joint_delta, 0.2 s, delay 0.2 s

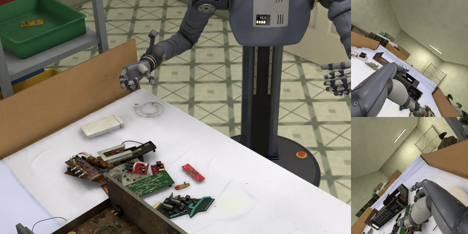R joints -38 12 41 136 24 -19 93, 385 -456 203, 96 27 -7, 28 -96 8, 58, tips 15 -3 124, 15 96 125, 6 44 74, -10 40 66, -22 39 60. L joints 43 19 -5 92 87 -61 33, 619 104 372, -7 -99 -13, -96 10 -25, 96, tips 15 12 123, 21 -106 124, 4 -106 125, -13 -107 122, -28 -104 102. Torso joints 615. Camera 2024 -219 1213, -82 -6 -57, -4 100 -5

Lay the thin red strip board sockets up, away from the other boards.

R618476374511294301474471t501519483i501479482m500500500r500500500l500500500 L499500500500500500500500
